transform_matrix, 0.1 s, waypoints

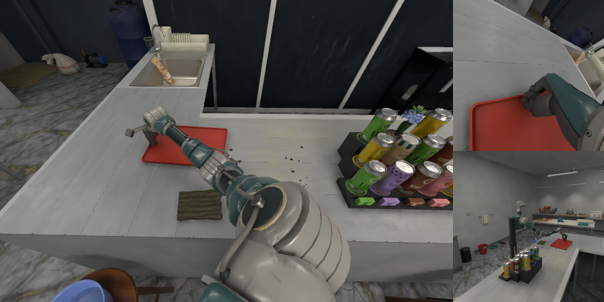R 686 -412 18, 0 0 -100, 96 -27 0, 0, tips 15 44 123, 23 48 125, 7 49 125, -10 43 56, -22 42 51. Base. Head -60 47. Camera 92 -74 602, 34 -59 -74, -87 -50 0
matrix: 0.268 0.963 -0.001 0.686 0.963 -0.268 -0.001 -0.412 -0.001 0.000 -1.000 0.018; gripper: 0.000; thumb: 0.015 0.044 0.123; index: 0.023 0.048 0.125; middle: 0.007 0.049 0.125; ring: -0.010 0.043 0.056; little: -0.022 0.042 0.051
base: 0.000 0.000 0.000
head: -1.048 0.824

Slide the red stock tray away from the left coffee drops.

matrix: 0.269 0.963 0.001 0.757 0.963 -0.269 -0.002 -0.366 -0.001 0.002 -1.000 0.014; thumb: 0.017 0.061 0.116; index: 0.021 0.040 0.121; middle: 0.005 0.040 0.120
head: -1.033 0.823
